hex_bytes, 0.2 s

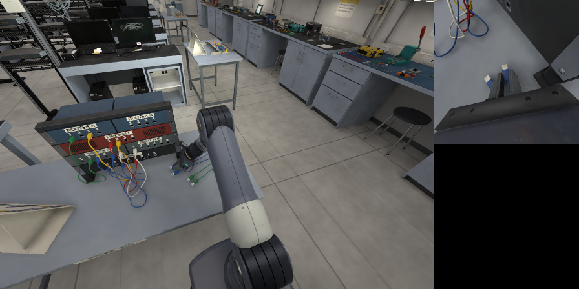R -228 735 564, -70 71 -5, -8 -1 100, 14. Base. Head -20 45. Camera 753, 0 71 71, 100 0 0

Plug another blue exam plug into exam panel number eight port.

7FC80A7FC800800800FFB800800800800800
